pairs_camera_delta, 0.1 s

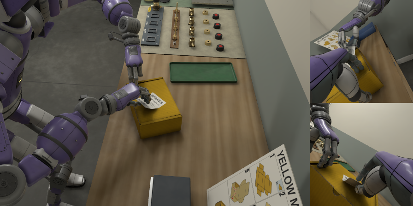R -50 -10 984, 49 29 83, 63 -77 -10, 9, tips 15 33 124, 21 58 126, 4 58 126, -13 59 122. L -89 -91 1117, 5 86 51, -18 -49 85, 60, tips 15 -10 124, 23 -85 125, 6 -84 125, -10 -40 66. Base. Camera 813, 1 -70 -71

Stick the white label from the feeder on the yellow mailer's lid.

R: position x=+0 y=+0 z=+0 grip=-9 thumb thumb_x=+0 thumb_y=+4 thumb_z=+0 index index_x=+0 index_y=-6 index_z=+0 middle middle_x=+0 middle_y=-6 middle_z=+0 ring ring_x=+0 ring_y=-5 ring_z=+0 | L: position x=-1 y=+3 z=+6 rotation rx=+1.1 ry=-0.6 rz=+0.6 grip=-15 thumb thumb_x=+0 thumb_y=+1 thumb_z=+0 index index_x=+0 index_y=+0 index_z=+0 middle middle_x=+0 middle_y=+9 middle_z=+0 ring ring_x=+0 ring_y=-1 ring_z=+0 | base forward=+0 left=+0 turn_left=+0.0
